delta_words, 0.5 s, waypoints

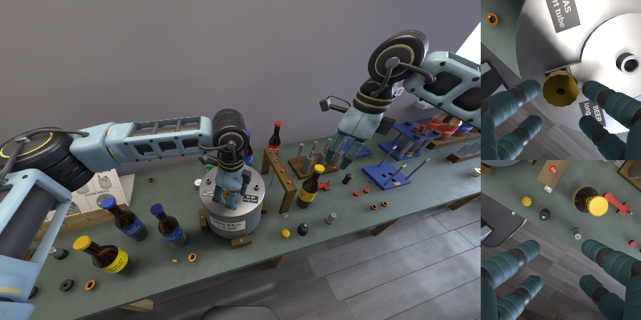R 253 298 312, 0 100 0, 65 0 76, 35, tips 18 -26 131, 19 26 131, -19 26 131, -19 -26 131. L -21 413 266, 0 100 0, 46 0 89, 35, tips 18 26 131, 19 -26 131, -19 -25 131, -19 25 131. Base. Head 0 45. Camera 1369, 0 71 70, 100 0 0

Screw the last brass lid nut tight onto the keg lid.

R right 0 close 1t500500500i500499499m500500500r500500500 L left 2 away 21 ccw 69 close 1t500500500i500500500m500500500r500500500
